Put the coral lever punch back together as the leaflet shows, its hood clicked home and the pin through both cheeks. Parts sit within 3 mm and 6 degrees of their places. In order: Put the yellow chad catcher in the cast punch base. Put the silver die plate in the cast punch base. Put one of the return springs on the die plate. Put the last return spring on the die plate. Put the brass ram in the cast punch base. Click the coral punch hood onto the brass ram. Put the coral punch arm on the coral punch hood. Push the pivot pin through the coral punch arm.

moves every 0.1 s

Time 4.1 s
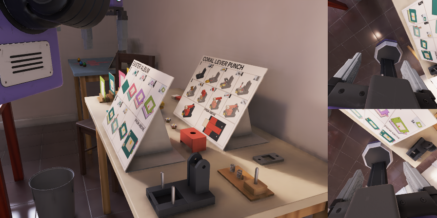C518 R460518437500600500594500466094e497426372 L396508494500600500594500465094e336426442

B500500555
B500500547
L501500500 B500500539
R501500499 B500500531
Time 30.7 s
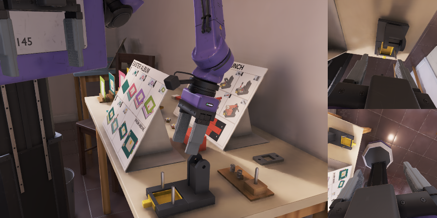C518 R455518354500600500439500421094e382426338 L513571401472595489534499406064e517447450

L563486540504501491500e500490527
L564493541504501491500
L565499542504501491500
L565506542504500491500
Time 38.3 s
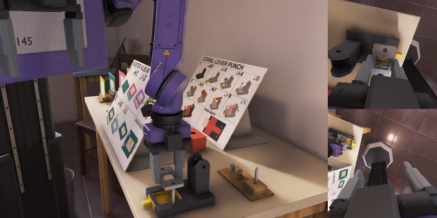C518 R455518354500600500439500421094e382426338 L501587390501600500406500465044e503454421

L499505500
L500505500
L500503500
hold
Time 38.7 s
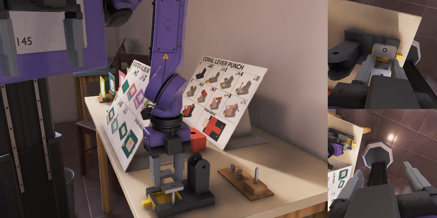C518 R455518354500600500439500421094e382426338 L501589390501600500406501465044e503456420

hold
hold
L500505500
L500512500500500501500
L500517500
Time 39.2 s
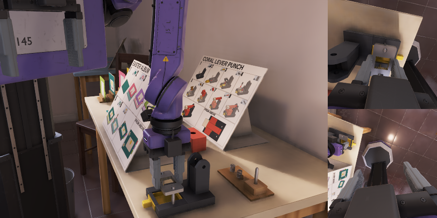C518 R455518354500600500439500421094e382426338 L501591390501600500406500465044e503457419

L499519501
L500516500
L499513500499501500515
L500507500499501500510
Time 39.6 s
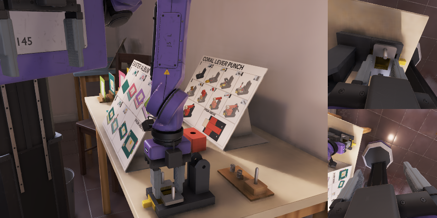C518 R455518354500600500439500421094e382426338 L501597390500600500406500465049e503462416

L500503500
hold
L500499501
L500491501
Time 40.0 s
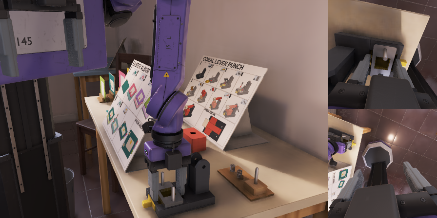C518 R455518354500600500439500421094e382426338 L501598390500600499406499465054e503463416

L500481500e505486512
L500472500
L499469500
L500473500
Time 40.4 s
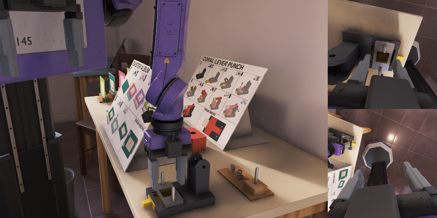C518 R455518354500600500439500421094e382425338 L501590390500600499406499465054e504456421

L500480500
L500489500
L500495500
hold
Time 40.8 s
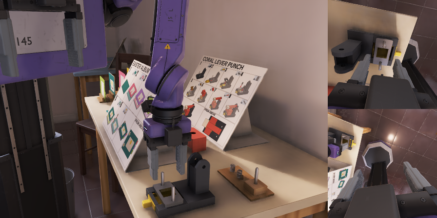C518 R455518354500600500439500421094e382425338 L501584390500600499406499465054e505452424

hold
hold
hold
L500488500501500500474
L502477501
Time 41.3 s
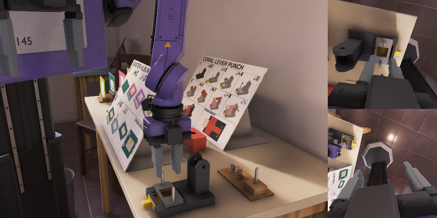C518 R455518354500600500439500421094e382425338 L501582390500600500406500465028e505452425

L513468509500502500500
L525469519500505500500
L540477530500506500500e525489552
L550487537500507500500e529498554
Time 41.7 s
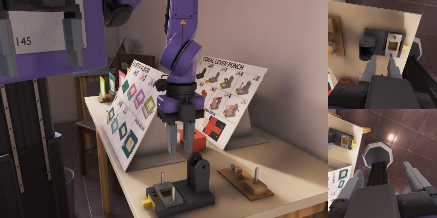C518 R455518354500600500439500421094e382426338 L511572397500600499404500471028e510445438

L555495542501507500500e529505555
L557499543501508500500
L557501543501508500500
L556504542501508499500
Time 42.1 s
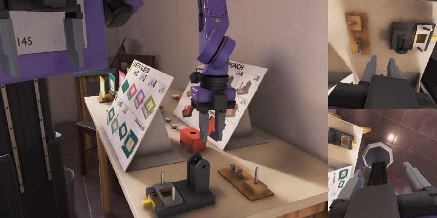C518 R455518354500600500439500421094e382426338 L531572412499600500402499480028e520448458

L554511541501507499500e517521542
L549520537501507499500
L533532526501506499500
L517539513
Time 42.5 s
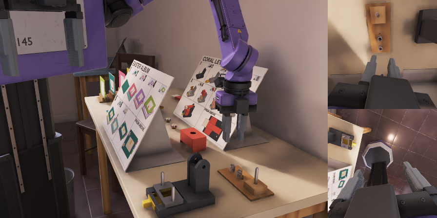C518 R455518355500600500439500421094e382426338 L546580423500600500401500488028e526456470

L505536503500502499500
L500526499
L499514498
hold
